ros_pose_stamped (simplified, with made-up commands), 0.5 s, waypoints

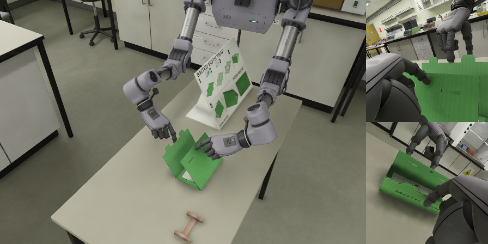R 631 -121 80, 3 18 -98, 40 90 17, 54, tips 16 -1 125, 25 94 125, 5 43 75, -11 40 66, -27 37 60. L 637 67 89, -7 -47 -88, -60 72 -34, 54, tips 15 0 124, 25 -94 125, 5 -43 74, -11 -40 66, -27 -37 60. Base. Camera 1385 276 921, -69 -29 -67, -40 92 1
right_pose: {position: {x: 0.6310, y: -0.1207, z: 0.0801}, orientation: {x: -0.203, y: -0.975, z: -0.089, w: 0.005}}
right_gripper: {position: 0.0543}
right_thumb: {thumb_x: 0.0156, thumb_y: -0.0009, thumb_z: 0.1246}
right_index: {index_x: 0.0248, index_y: 0.0936, index_z: 0.1254}
right_middle: {middle_x: 0.0050, middle_y: 0.0431, middle_z: 0.0745}
right_ring: {ring_x: -0.0113, ring_y: 0.0401, ring_z: 0.0660}
right_little: {little_x: -0.0270, little_y: 0.0374, little_z: 0.0597}
left_pose: {position: {x: 0.6372, y: 0.0674, z: 0.0890}, orientation: {x: 0.301, y: -0.922, z: 0.218, w: 0.109}}
left_gripper: {position: 0.0544}
left_thumb: {thumb_x: 0.0151, thumb_y: 0.0005, thumb_z: 0.1243}
left_index: {index_x: 0.0248, index_y: -0.0943, index_z: 0.1254}
left_middle: {middle_x: 0.0050, middle_y: -0.0435, middle_z: 0.0739}
left_ring: {ring_x: -0.0113, ring_y: -0.0399, ring_z: 0.0660}
left_little: {little_x: -0.0270, little_y: -0.0375, little_z: 0.0596}
base: {forward: 0.0000, left: 0.0000, turn_left: 0.000}

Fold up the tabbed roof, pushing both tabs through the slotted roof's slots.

right_pose: {position: {x: 0.6292, y: -0.1290, z: 0.0685}, orientation: {x: -0.198, y: -0.977, z: -0.083, w: 0.005}}
right_gripper: {position: 0.0549}
right_thumb: {thumb_x: 0.0157, thumb_y: -0.0006, thumb_z: 0.1249}
right_index: {index_x: 0.0247, index_y: 0.0941, index_z: 0.1253}
right_middle: {middle_x: 0.0050, middle_y: 0.0431, middle_z: 0.0746}
right_ring: {ring_x: -0.0113, ring_y: 0.0402, ring_z: 0.0668}
right_little: {little_x: -0.0270, little_y: 0.0374, little_z: 0.0601}
left_pose: {position: {x: 0.6412, y: 0.0937, z: 0.1083}, orientation: {x: 0.311, y: -0.936, z: 0.147, w: 0.074}}
left_gripper: {position: 0.0554}
left_thumb: {thumb_x: 0.0154, thumb_y: 0.0007, thumb_z: 0.1244}
left_index: {index_x: 0.0250, index_y: -0.0957, index_z: 0.1264}
left_middle: {middle_x: 0.0050, middle_y: -0.0435, middle_z: 0.0740}
left_ring: {ring_x: -0.0113, ring_y: -0.0399, ring_z: 0.0665}
left_little: {little_x: -0.0270, little_y: -0.0382, little_z: 0.0597}
